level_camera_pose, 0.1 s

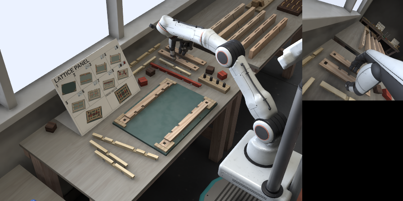R 148 1275 1809, 1 100 1, 66 -1 75, 46, tips 22 33 177, 34 100 178, 9 101 178, -14 57 94, -30 56 84. Base. Camera 1318, 0 67 74, 100 0 0
R537819702501600501566499575046t500500500i500500500m500500500r500500500l500500500 B500500500

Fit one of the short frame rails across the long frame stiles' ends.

R537824702501600500566499575046
